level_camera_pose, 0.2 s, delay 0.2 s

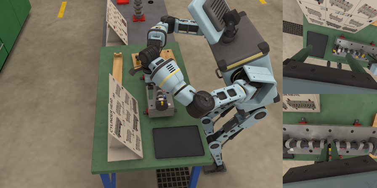R 39 1039 1171, 0 100 0, -33 0 95, 9. L 9 890 889, 0 100 0, -7 0 100, 110. Base. Camera 1229, -3 72 69, 100 4 0
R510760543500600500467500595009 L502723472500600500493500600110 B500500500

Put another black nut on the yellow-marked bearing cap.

R510763543499600500467500595000
